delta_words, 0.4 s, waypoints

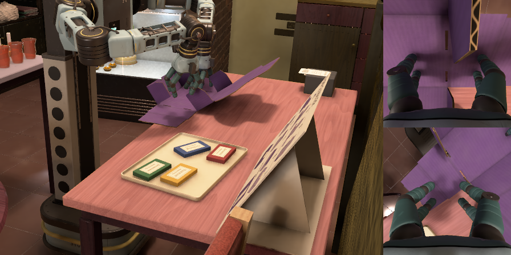R -19 492 1487, -13 96 24, 87 0 50, 44, tips 19 -30 131, 19 30 132, -19 31 131, -19 -31 131. L 57 572 1760, 0 100 0, 37 0 93, 110, tips 19 63 131, 19 -63 131, -19 -63 131, -19 63 131. Base. Camera 1366, 1 39 92, 100 -3 0

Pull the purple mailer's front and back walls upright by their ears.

R right 80 up 30 away 26 ccw 38 close 4t500502500i500499500m500498500r500502500 L down 11 cw 1 close 15t499495502i500500499m500504501r500493502 B500500500
